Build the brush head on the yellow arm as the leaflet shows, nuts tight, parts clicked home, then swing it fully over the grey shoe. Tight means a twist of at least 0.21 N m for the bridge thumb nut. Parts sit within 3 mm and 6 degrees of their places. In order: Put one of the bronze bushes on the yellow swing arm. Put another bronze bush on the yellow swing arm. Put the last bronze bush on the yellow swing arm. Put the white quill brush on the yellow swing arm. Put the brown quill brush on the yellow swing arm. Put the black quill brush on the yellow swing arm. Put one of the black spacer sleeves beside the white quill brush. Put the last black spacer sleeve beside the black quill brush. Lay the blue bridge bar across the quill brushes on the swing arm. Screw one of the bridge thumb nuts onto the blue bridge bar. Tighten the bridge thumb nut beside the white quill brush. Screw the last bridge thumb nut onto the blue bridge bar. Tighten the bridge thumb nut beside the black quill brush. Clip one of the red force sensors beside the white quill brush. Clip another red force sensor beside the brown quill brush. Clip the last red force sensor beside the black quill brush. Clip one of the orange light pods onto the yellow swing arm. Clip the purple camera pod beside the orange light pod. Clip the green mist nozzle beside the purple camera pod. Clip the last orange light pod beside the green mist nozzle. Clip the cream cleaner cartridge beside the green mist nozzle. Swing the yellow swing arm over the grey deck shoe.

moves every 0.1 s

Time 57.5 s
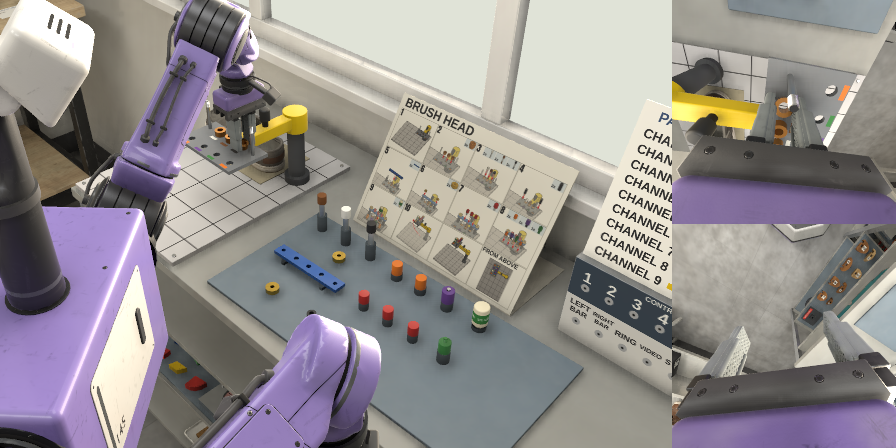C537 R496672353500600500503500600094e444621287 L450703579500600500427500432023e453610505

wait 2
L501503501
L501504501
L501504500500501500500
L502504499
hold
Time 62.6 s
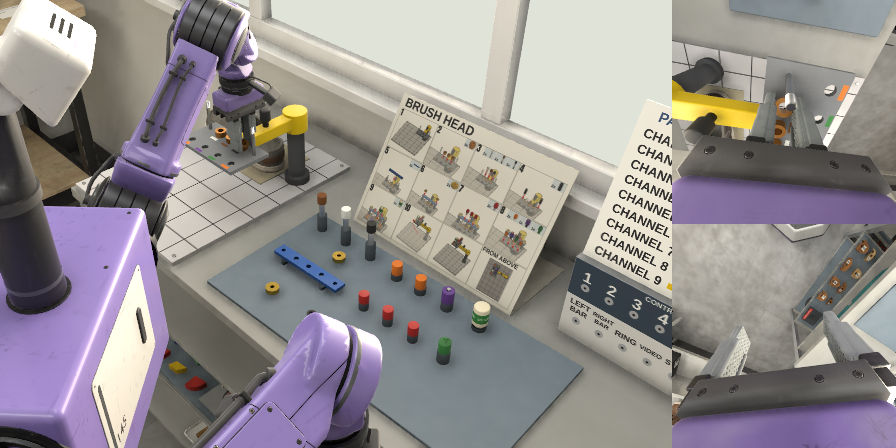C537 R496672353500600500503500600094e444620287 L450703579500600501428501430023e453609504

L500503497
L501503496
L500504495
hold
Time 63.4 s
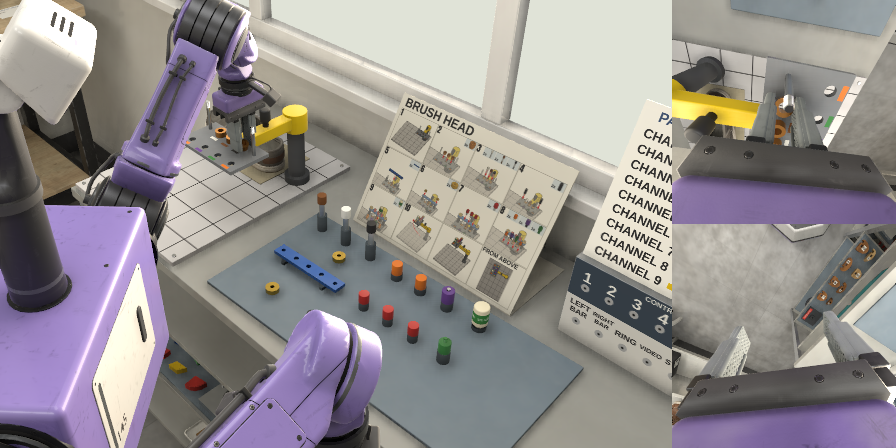C537 R496672354500600500503500600094e444621287 L450703579500600502428502430023e453608503

L499504496
L499503498498501500500
L499503500
L500503502498502500500
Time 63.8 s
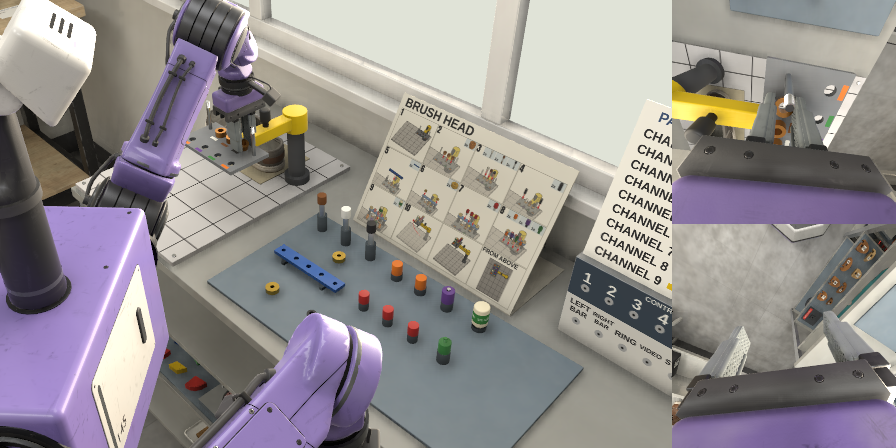C537 R496672353500600500503500600094e444621287 L450703579500600501428501431023e453609504

L500503503
hold
L500504503
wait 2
L499504502
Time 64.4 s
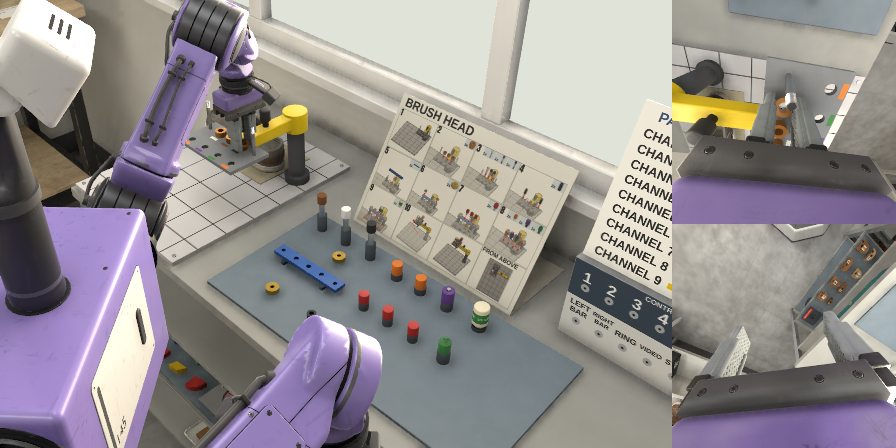C537 R496672353500600500504500600094e444621287 L450703579501600500427500432023e452609505

hold
L498504502
L497504502
L496504502
L495504502
L494504502
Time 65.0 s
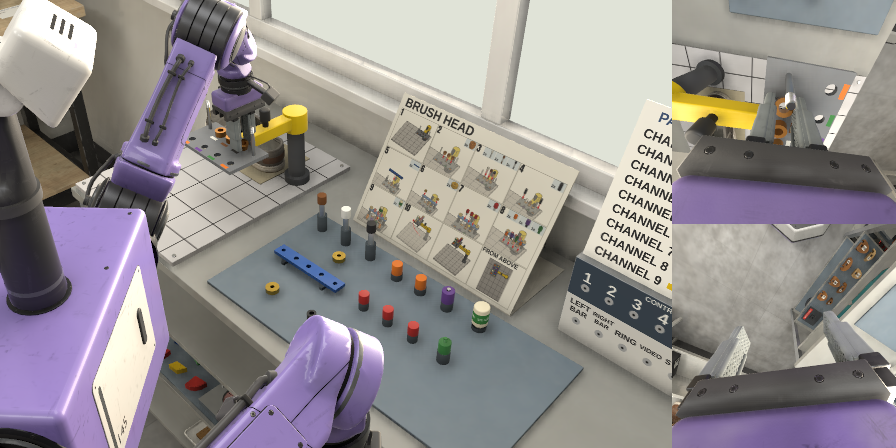C537 R496672353500600500504500600094e444621287 L450703579501600500427501432023e452609505

hold
L494504501
L494504501
hold
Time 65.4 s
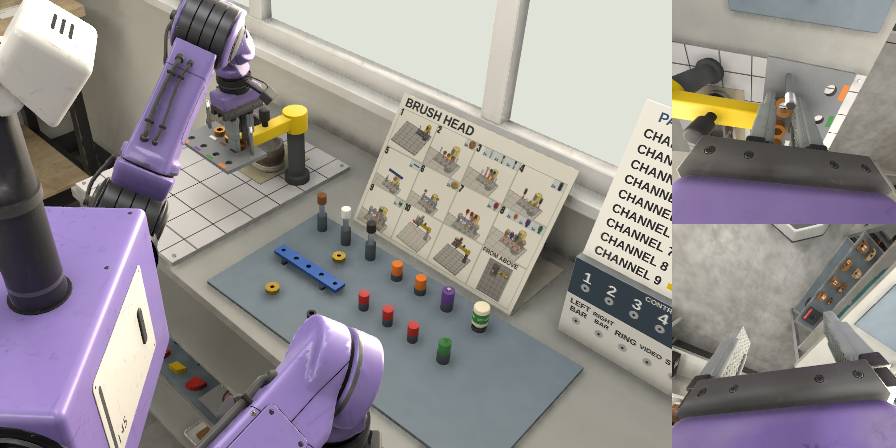C537 R497672353500600500504500600094e444621287 L449703580501600500427501432023e451609506

hold
L496504502
hold
hold
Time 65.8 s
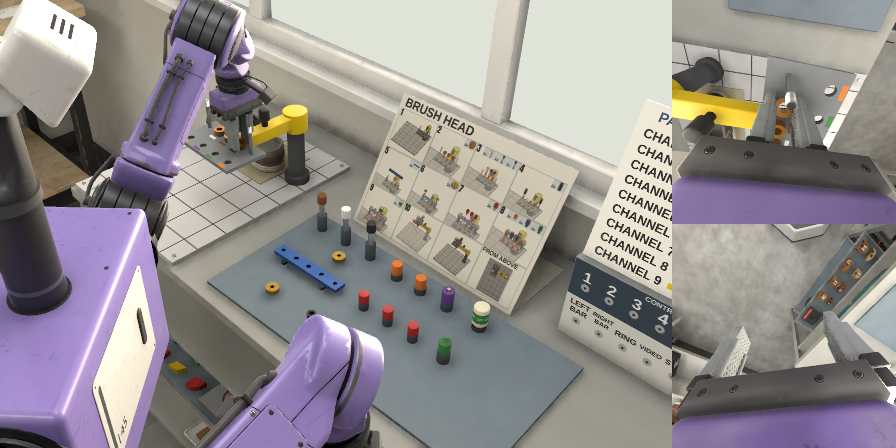C537 R496672353500600500503500600094e444621287 L449703580501600500427501432023e451609506

hold
L497504503
L498504504
L499504504
L500504504
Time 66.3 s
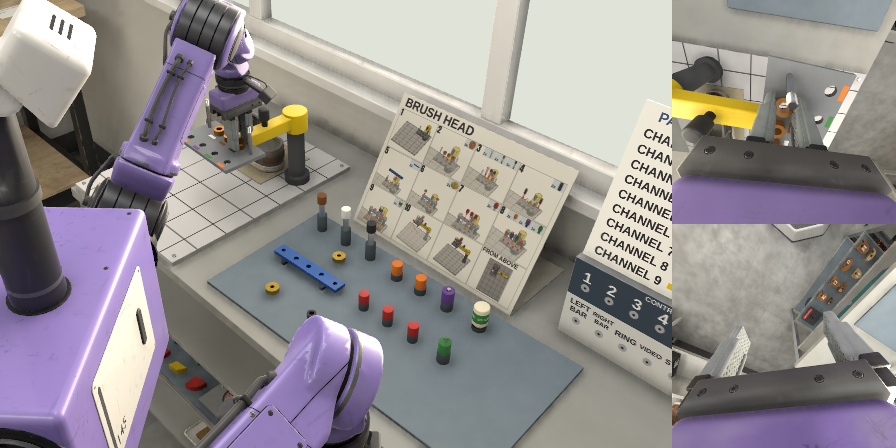C537 R496672353500600500503500600094e444621287 L448703580501600499427500432023e451610507

L501504505
L502504506
L503504506
L501504502
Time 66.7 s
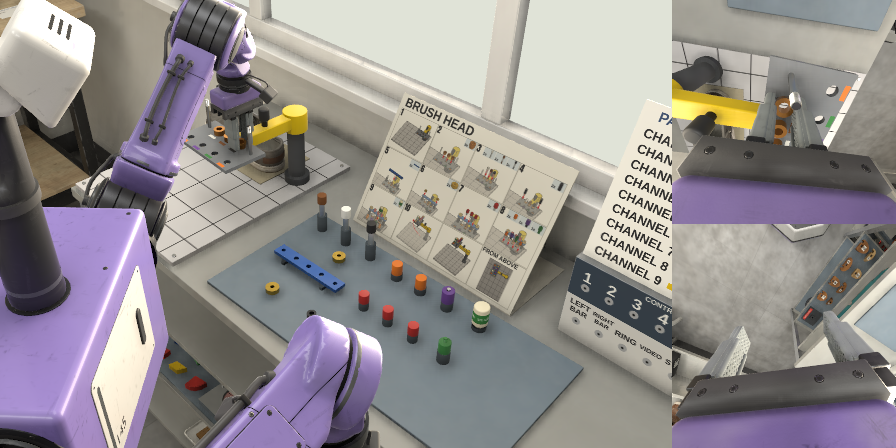C537 R496672353500600500503500600094e444621287 L449703581500600499427499432023e451610507

L500504501501501500500
hold
hold
hold
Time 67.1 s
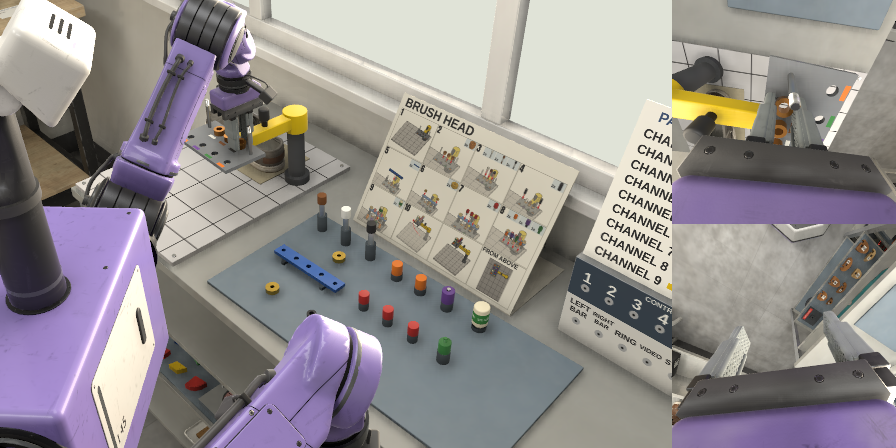C537 R496672353500600500503500600094e444621287 L449703580500600500426500432023e451610507

L501503502
L503504502
L505504503
L506504503
L507503504
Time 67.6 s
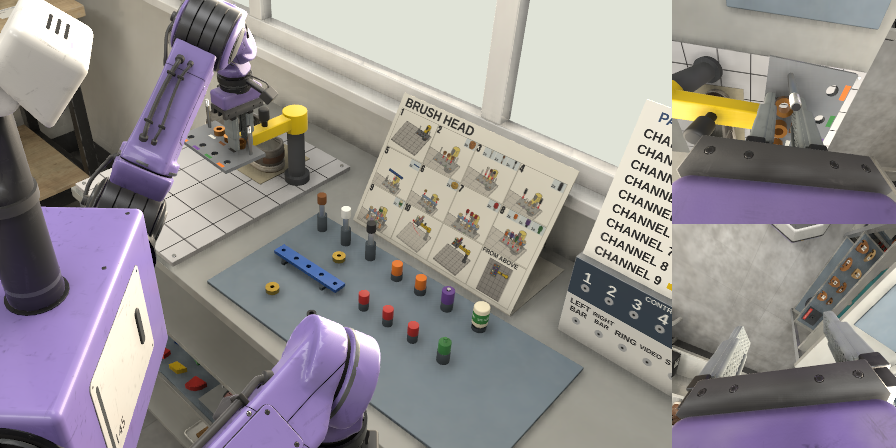C537 R496672353500600500503500600094e444621287 L449703580499600499426499433023e452610507

L509504504
L510504504
L510504503
L507504503
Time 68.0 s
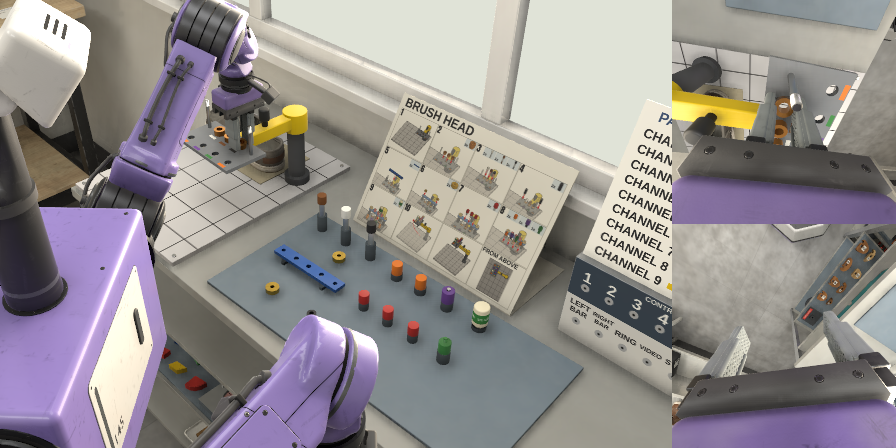C537 R496672352500600500503500600094e445621287 L449703580499600499427498432023e452611507

L506504502
R502500502 L503504501501499498500
R502500502 L501504500
L500504500501499499500
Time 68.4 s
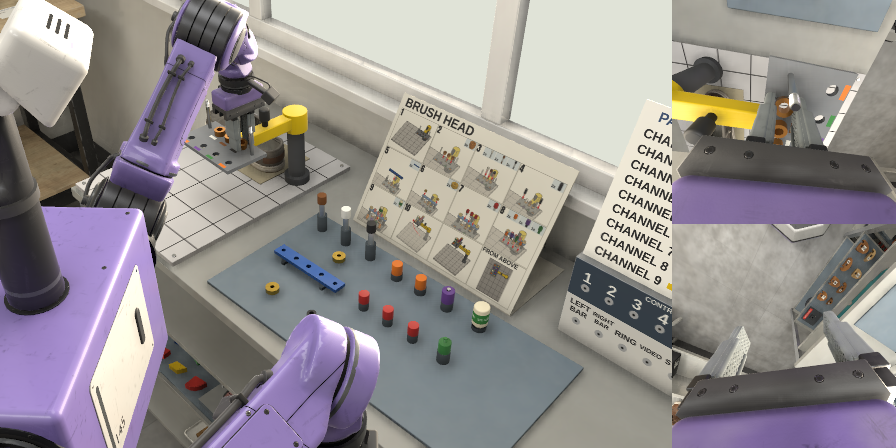C537 R496672353500600500503500600094e444621287 L449703580500600500427499432023e452610506

L499504499
L498504499500499500500
hold
L498504499
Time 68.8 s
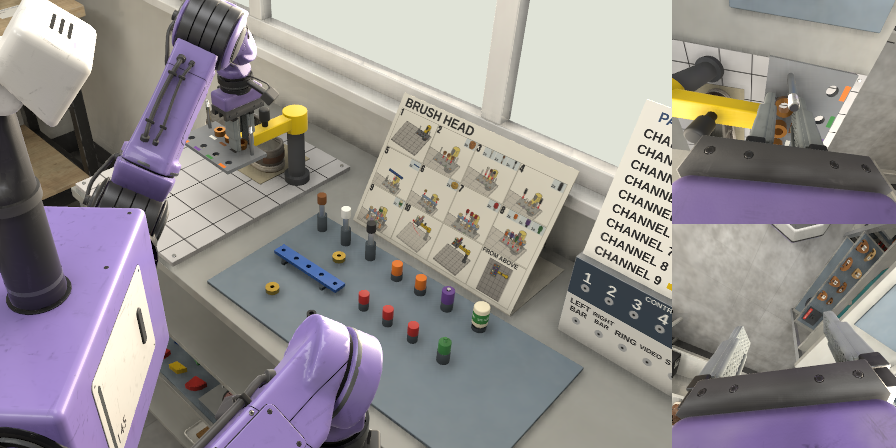C537 R496672353500600500504500600094e444621287 L449703580500600501428501431023e452609506

R500500501 L497503500
L498504499
L500504499
hold
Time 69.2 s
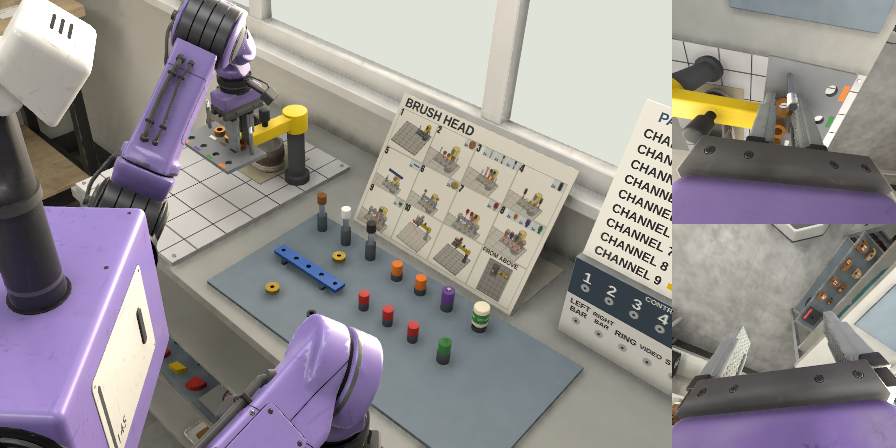C537 R496672353500600500504500600094e444621287 L449703580500600501428501431023e452609506

L501504499
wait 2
L500499500
L500497500499500500500
L500496500496501497500
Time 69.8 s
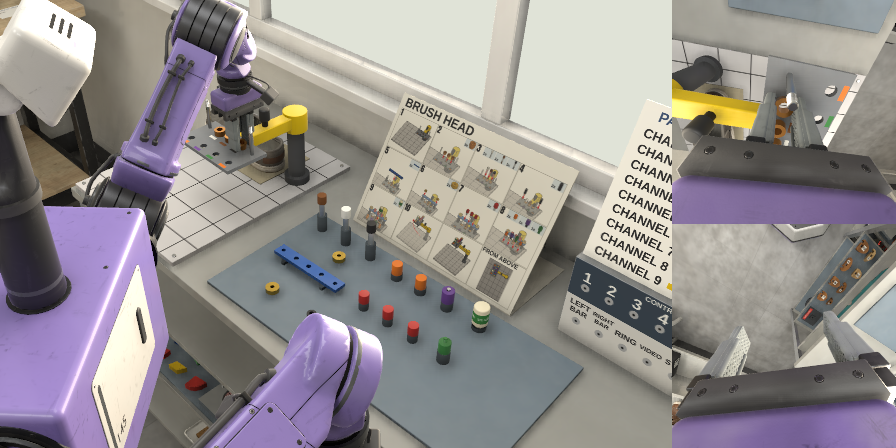C537 R496672353500600500503500600094e444621287 L449703580500600500428500431023e452609505

L500495500493501494500e490502510
L499495500490501490500e487507516
L499496501487501488500e486511520
L499498501486501487500e484514523
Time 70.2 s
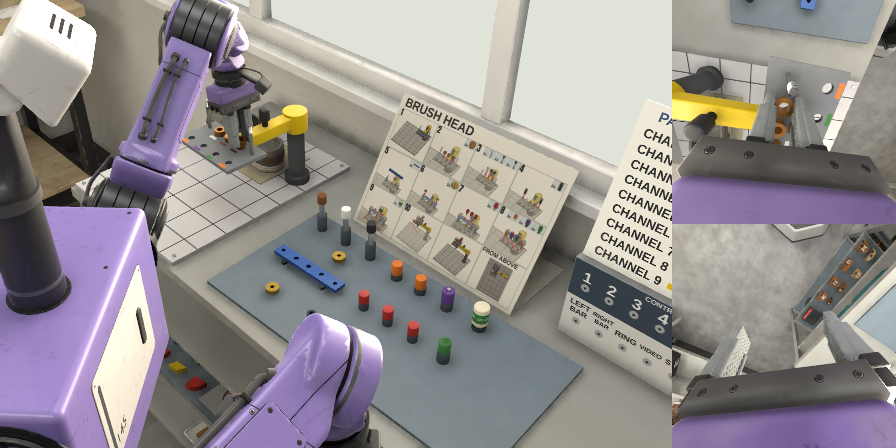C537 R496672353500600500503500600094e444621287 L449701580508599491427500432023e448611510

L500499501487501488500e485514522
L500499501491500492500
L500499500
hold
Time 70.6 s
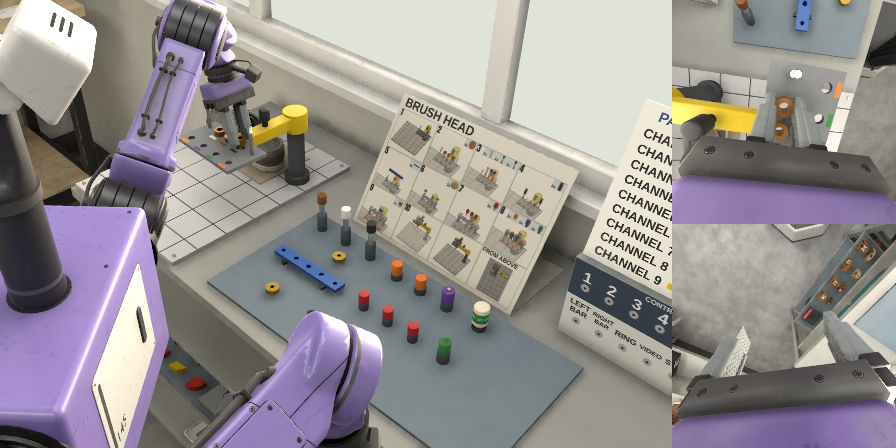C537 R496672353500600500503500600094e444620287 L449701580520595477426499432023e444615516

hold
R500500499
hold
L499502500e504502500
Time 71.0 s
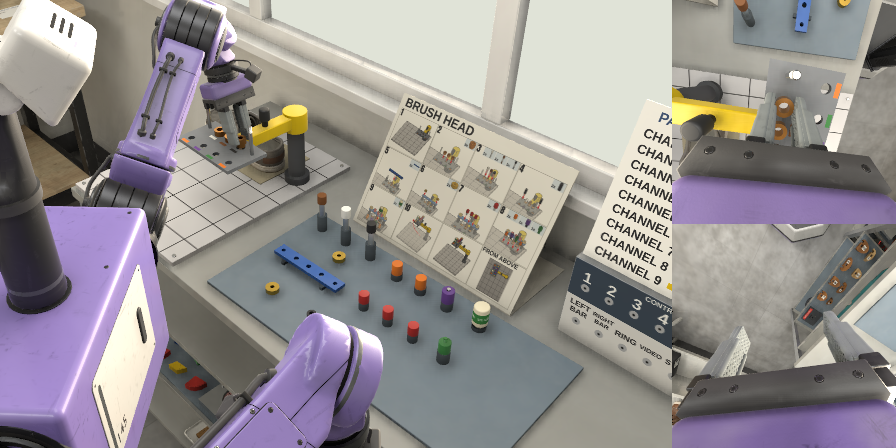C537 R496672353500600500503500600094e444621287 L449701580520595477427499432023e444615516

L499503500e507504500
L500504500e508505501
L500504500e508505501
L500505500
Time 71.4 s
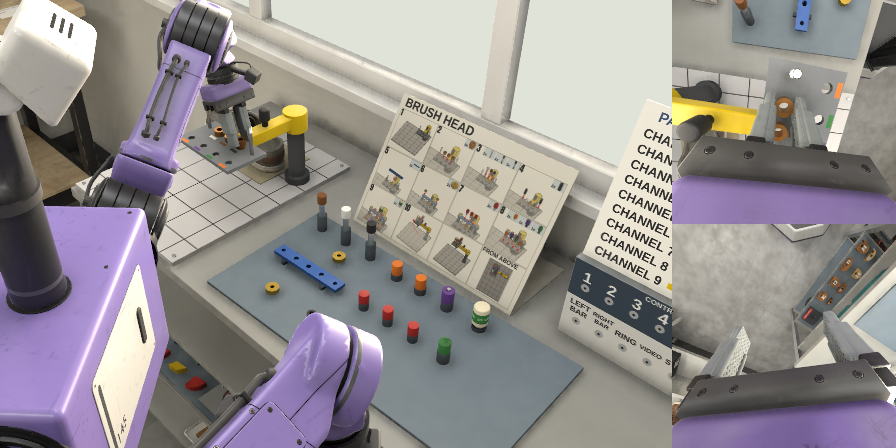C537 R496672353500600500503500600094e444621287 L449702580520595477427499432023e446616516

L500506500
L500500500
hold
hold
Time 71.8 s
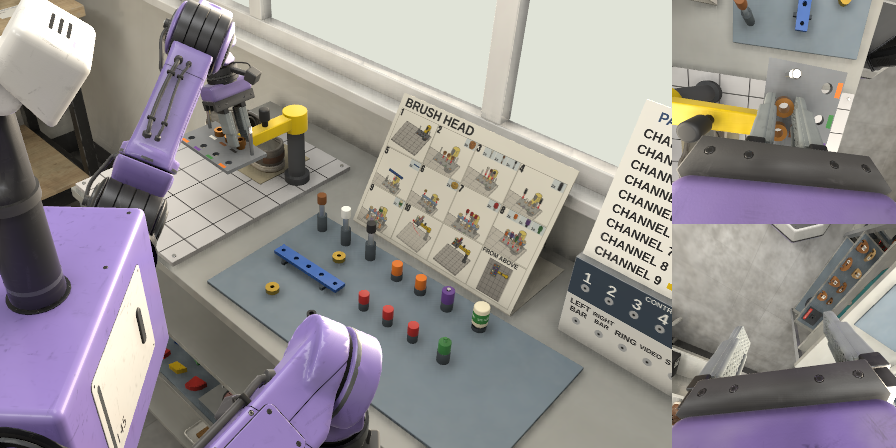C537 R496672353500600500503500600094e444621287 L449702580521595477427500432023e447616516

hold
hold
hold
hold
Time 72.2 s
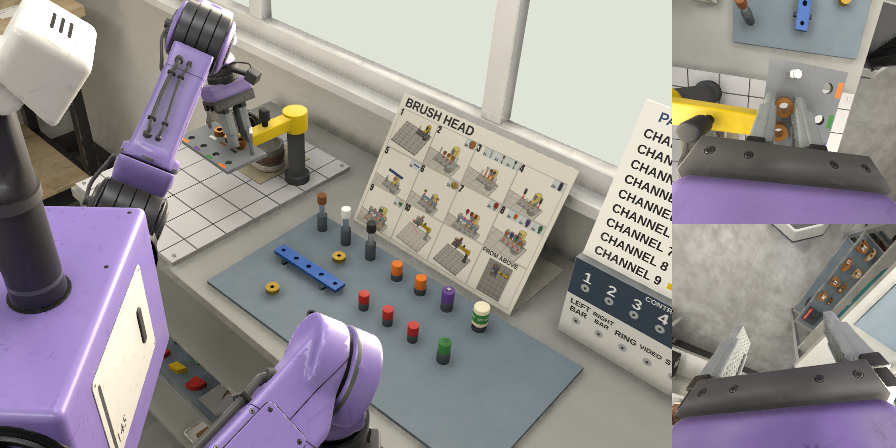C537 R496672353500600500503500600094e444621287 L449702580520595477427499432023e447616516

L500500500502500502500
L500500500504500504500
L500500500504500504500
hold
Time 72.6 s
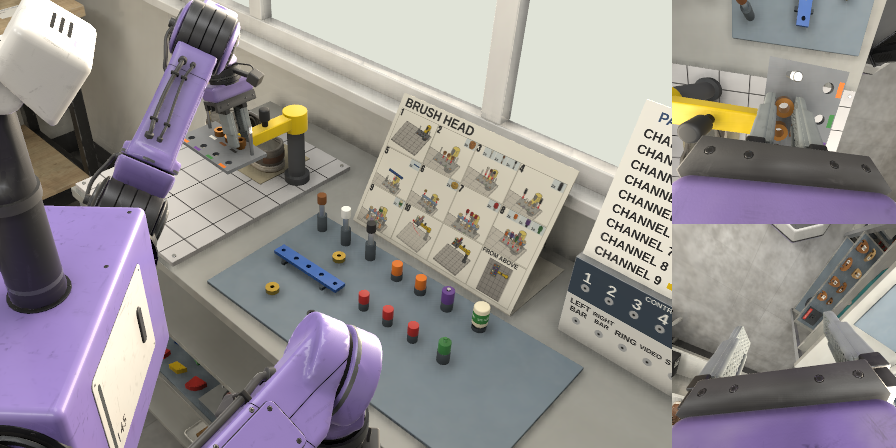C537 R496672353500600500503500600094e444621287 L449702580517597480427499432023e449616514

L499501500
L499503500
L499505500
L500506500
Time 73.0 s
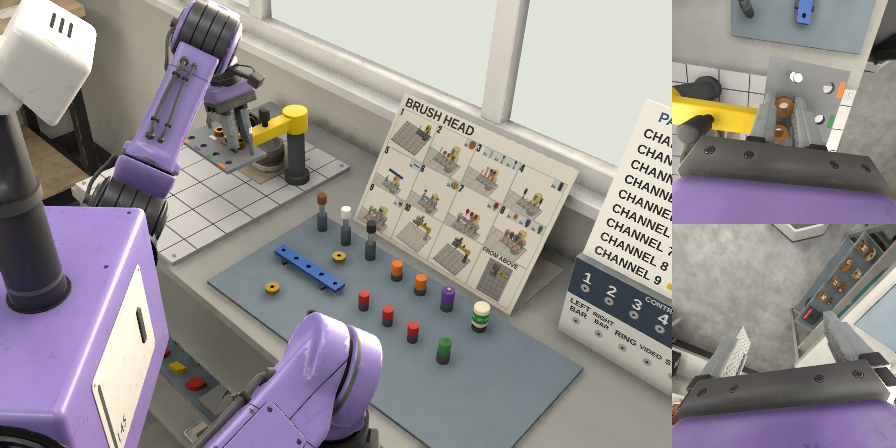C537 R496672353500600500503500600094e444621287 L449703580517597481427499432023e449616514

hold
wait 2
L500501500500500500500
hold
hold
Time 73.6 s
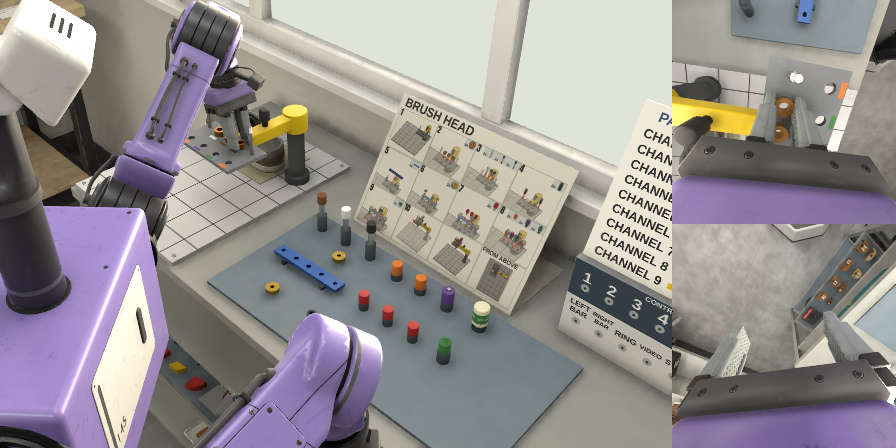C537 R496672353500600500503500600094e444621287 L449704580517597481426500432023e449616515

L500500500
L500500500500500500512
L500499500
hold
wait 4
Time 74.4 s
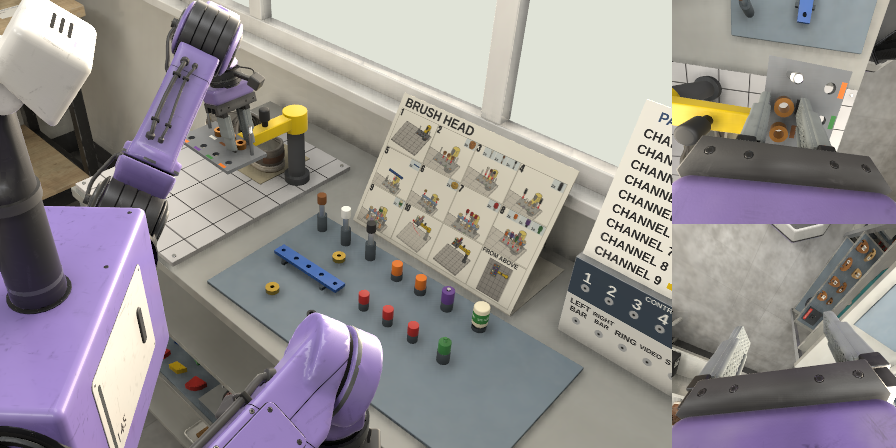C537 R496672353500600500503500600094e444621287 L449703580517597481426500432035e449616514

hold
L499495500
L499489501
L499483501501500501500
L498480501503500502500
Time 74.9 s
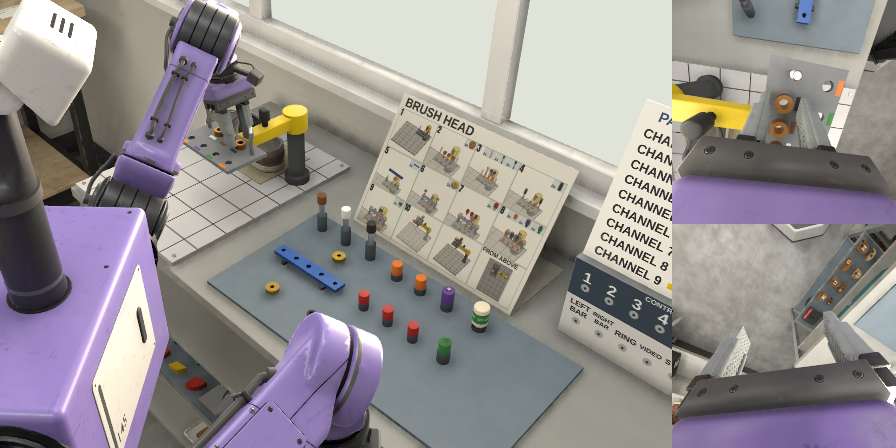C537 R496672353500600500503500600094e444621287 L448701581517597481427500432035e449615514

L499483500505500505500
L500489500508500507500
L501495499510500509500
L501499499510500510500
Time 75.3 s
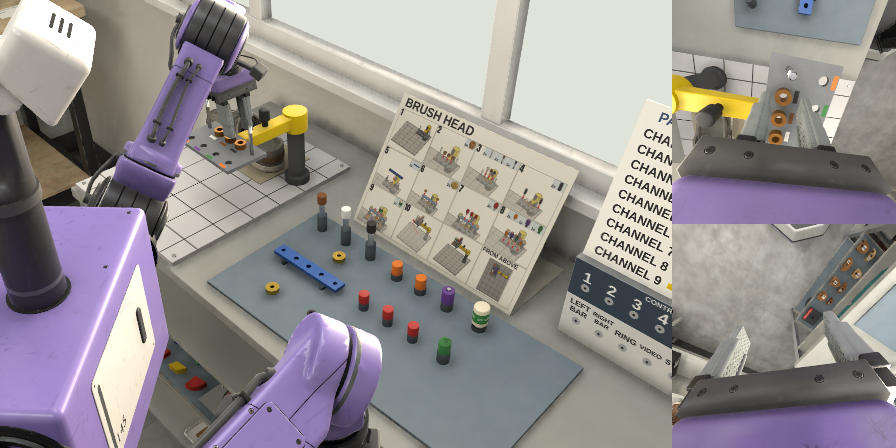C537 R496672353500600500503500600094e444620287 L448696581511599488427500432035e453612508

L501501499509500508500
L501502499507500506500
L500501499504500504500
L500500500502500502500
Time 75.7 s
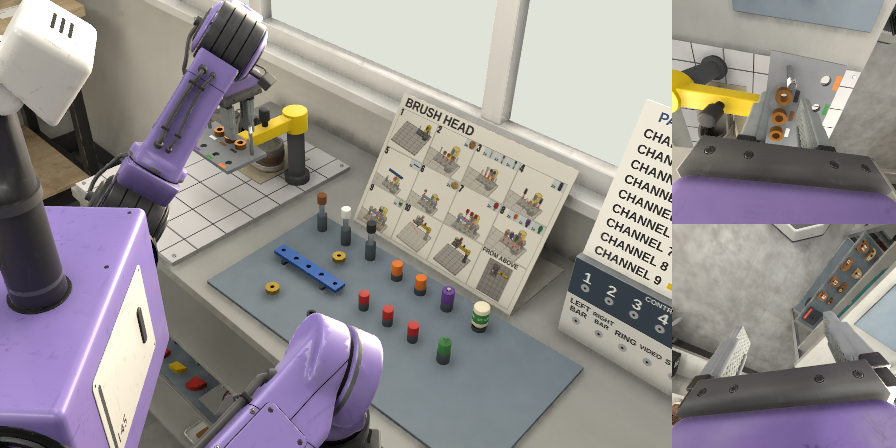C537 R496672353500600500503500600094e444621287 L449696580501600499427500432035e460612503

L500500500
hold
hold
hold
L501489499
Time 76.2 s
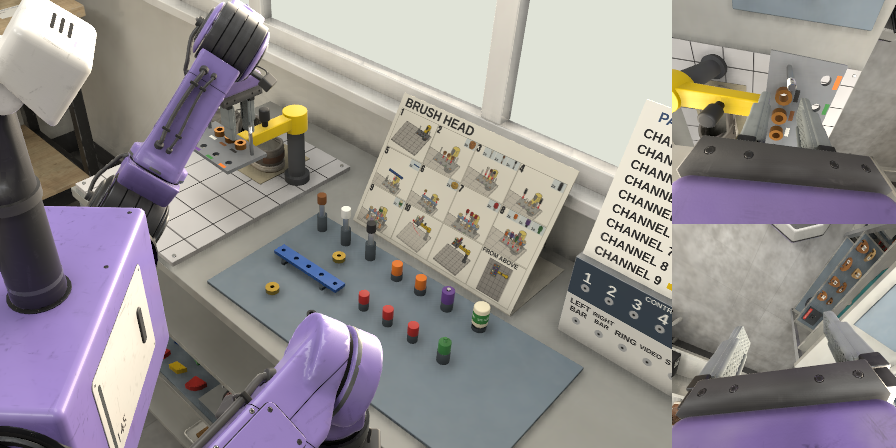C537 R496672353500600500503500600094e444621287 L449696580500600500427500432035e460612503

L504478499501500501505
L511468496
L521466492500500500500e505492483
L537473487
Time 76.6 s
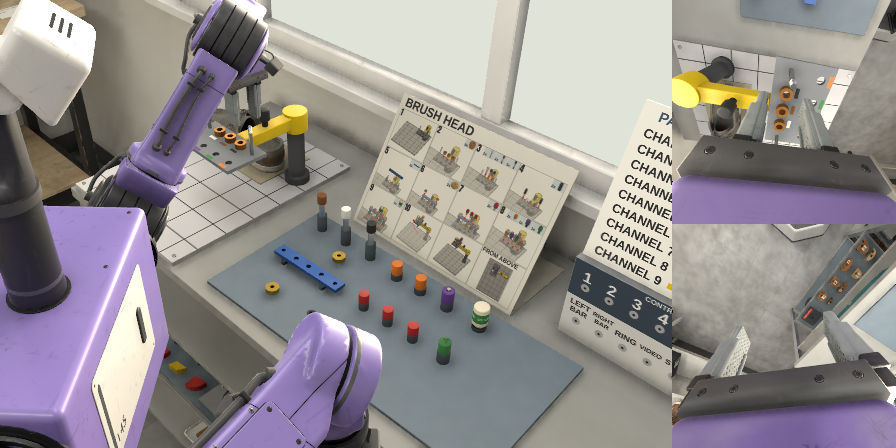C537 R496672353500600500503500600094e444620287 L453686579500600501427500432040e460609498

L550486484
L556507482
L555525482
L551540483e525518491
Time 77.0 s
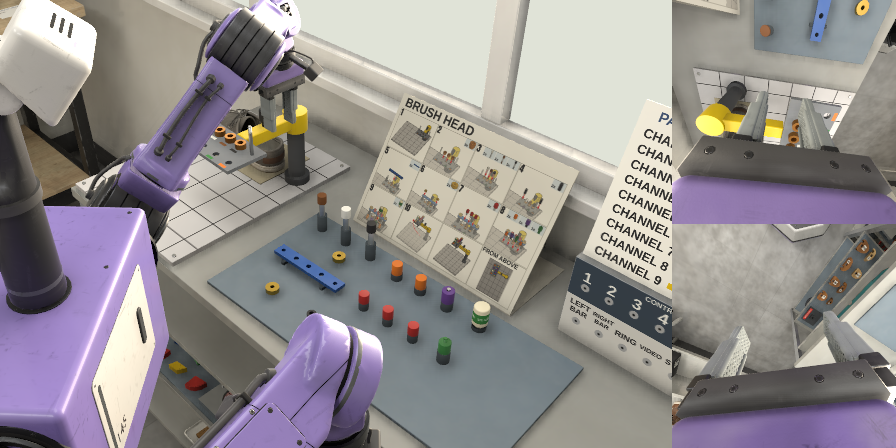C537 R496672353500600500503500600094e444620287 L470687573499600500427500432040e466610492

L546547485
L542551486
L539552487
L535548488
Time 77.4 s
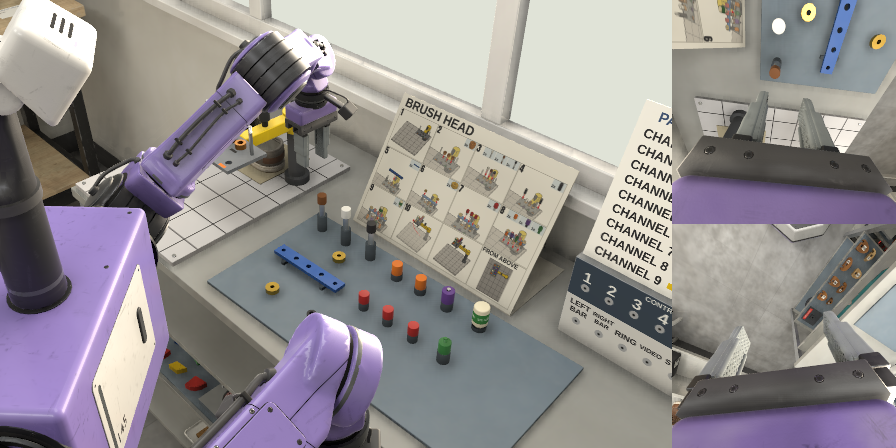C537 R496672353500600500503500600094e444621287 L487707568499600500427499432040e475618491

L530542489e517523500
L524532492
L517523494
L510513497
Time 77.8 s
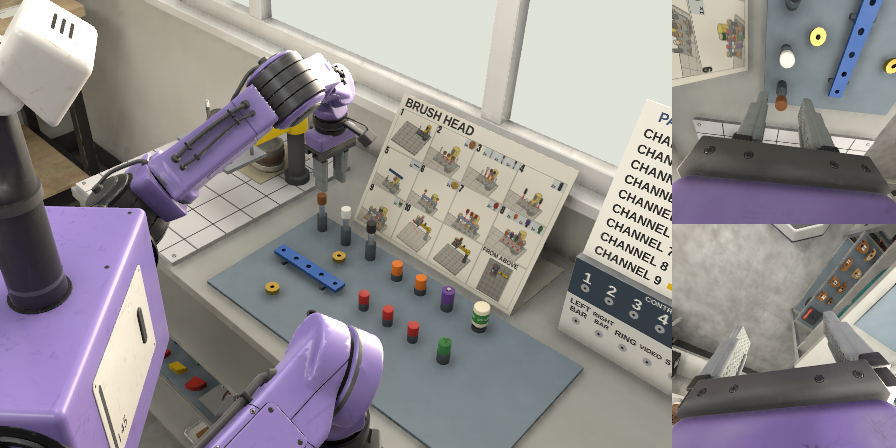C537 R496672353500600500503500600094e444621287 L496718565499600500427500432040e480625491

hold
hold
hold
L506506493
L513513486
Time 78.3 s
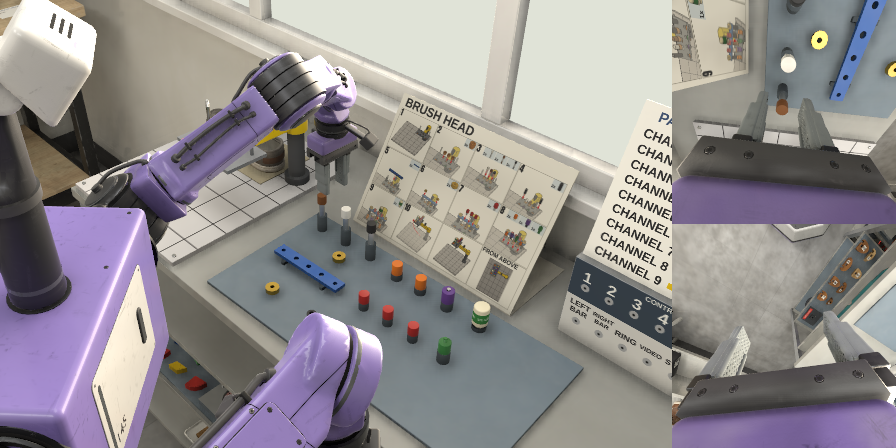C537 R496672353500600500503500600094e444621287 L496719564500600500427500432040e480626491

L518523481
L518528481
L513527487
L507522493
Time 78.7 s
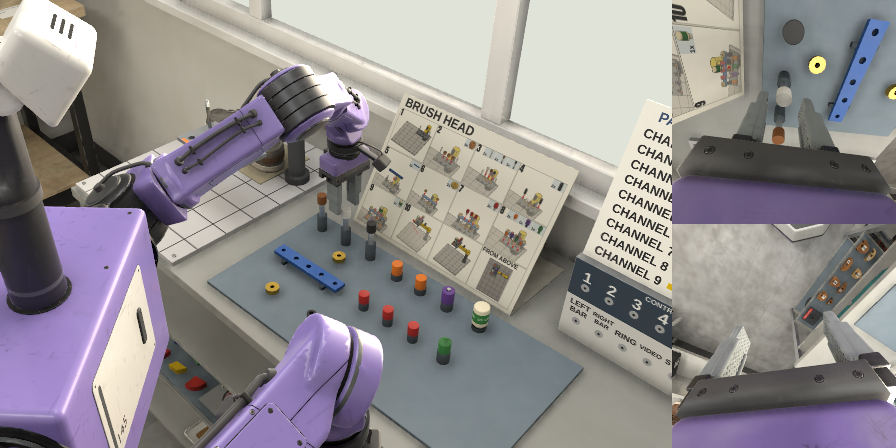C537 R496672353500600500503500600094e444621287 L503728558500600500427500432040e483630488

L502514498
hold
hold
hold
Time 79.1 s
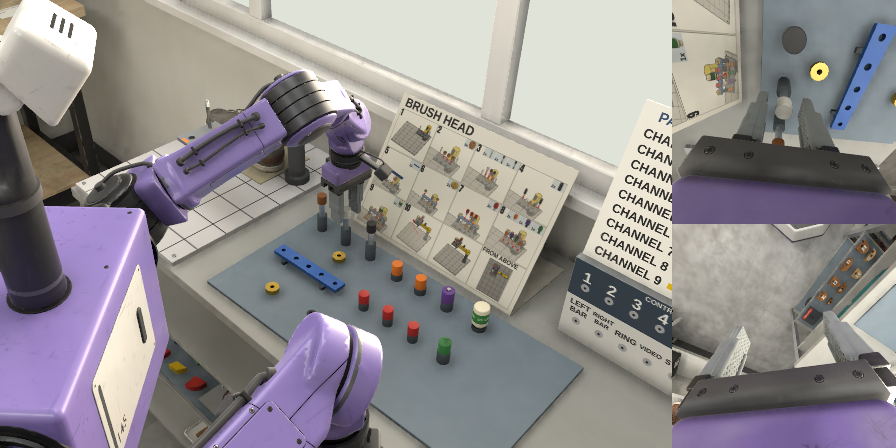C537 R496672353500600500503500600094e444621287 L503732558500600500427500432040e484632489

L500500500500500500460
L500500500
hold
hold
hold
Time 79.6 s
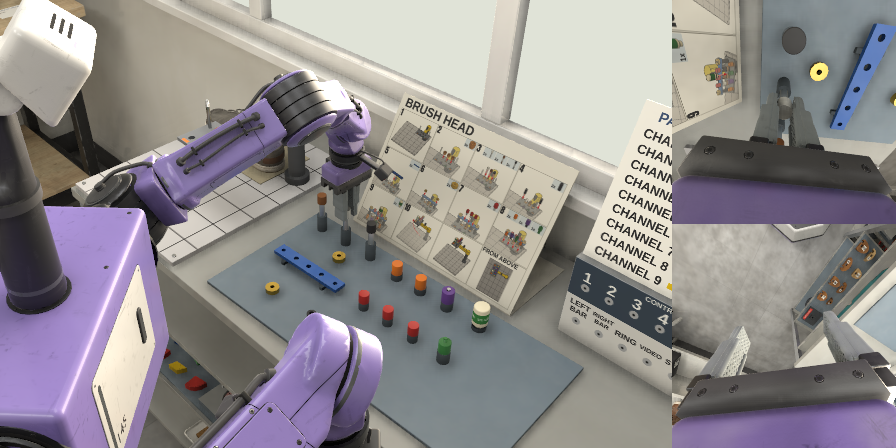C537 R496672353500600500503500600094e444621287 L503732558500600500427500432018e484632489

hold
L500493500
L500484500
L500472500e497487491
L498462500e495483490
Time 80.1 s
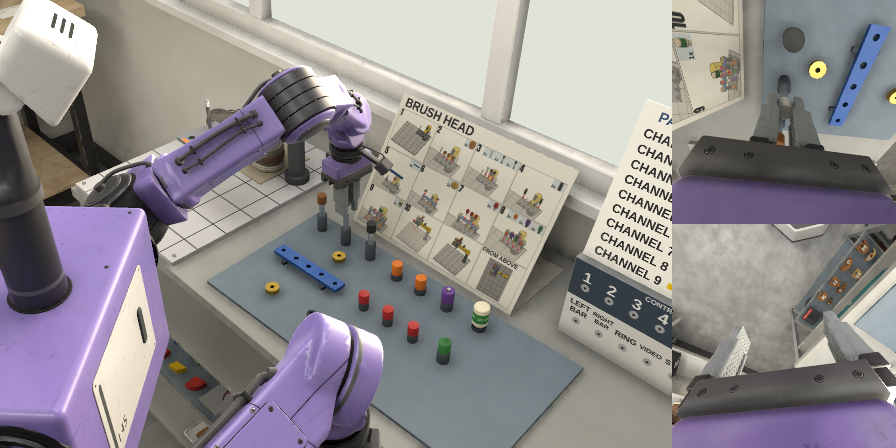C537 R496672353500600500503500600094e444621287 L503728558500600500427500432018e483629488

L493455503e491479491
L486451507e487476495
L475451513e484476500
L467453518
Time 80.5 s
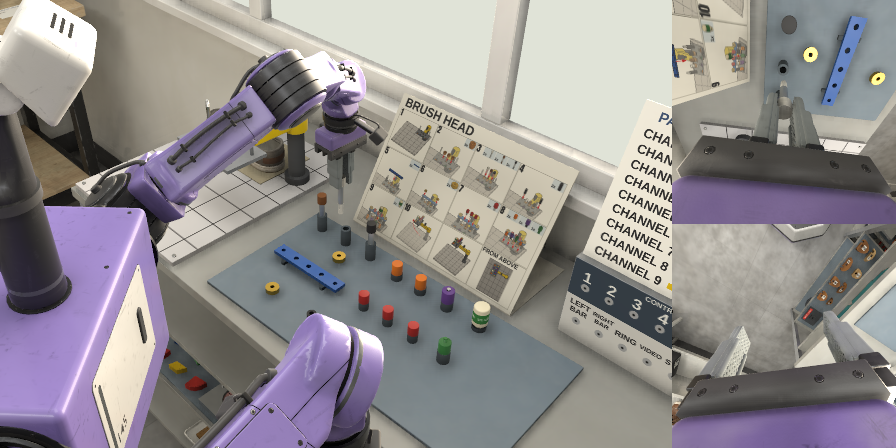C537 R496672353500600500503500600094e444620287 L500713559500600500426500432018e479621485

L460457521
L457459523
L456460523
L456461524e480486512
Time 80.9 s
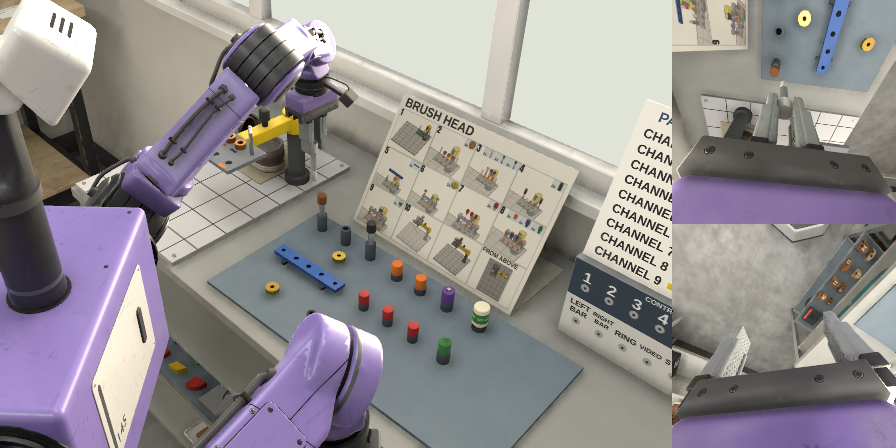C537 R496672353500600500503500600094e444620287 L485695567500600500427500432018e472614489

L455463524
L454465525500501500500
L452468526
L450471527
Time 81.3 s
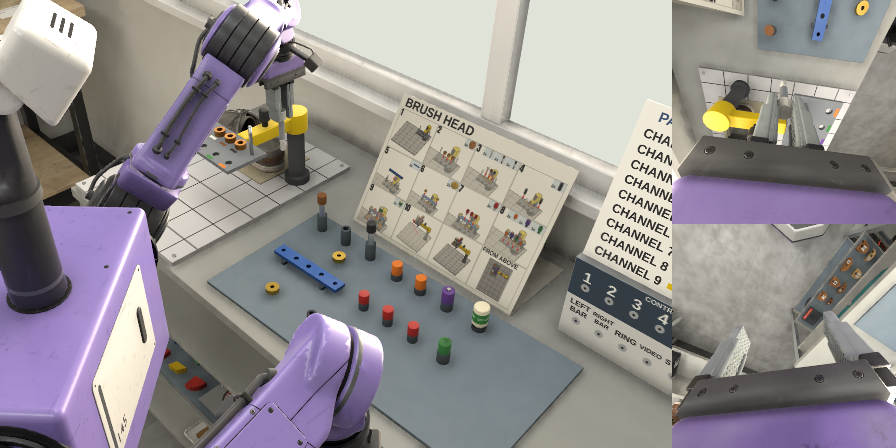C537 R496672353500600500503500600094e444620287 L469682576501600500426500433018e463609494

L448476528
L447481528e476501524
L447488528
L449496527
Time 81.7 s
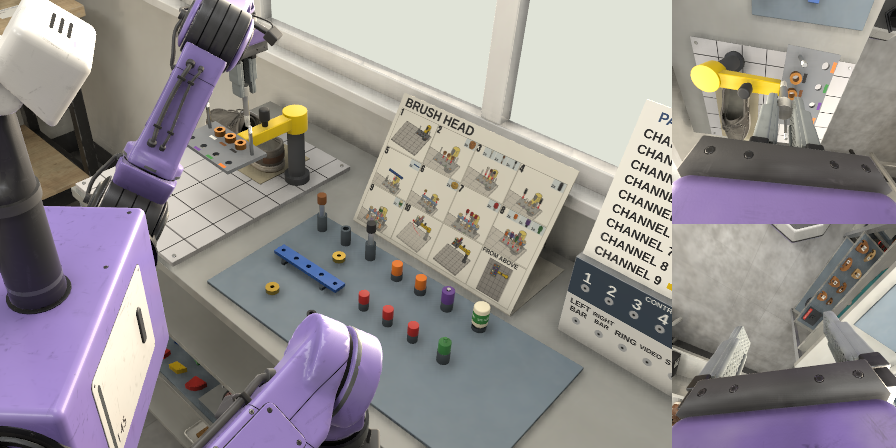C537 R496672353500600500503500600094e444621287 L450675586501600500426500433018e454609503

L457506523
L467514518
L480517511501500501500
L491516506
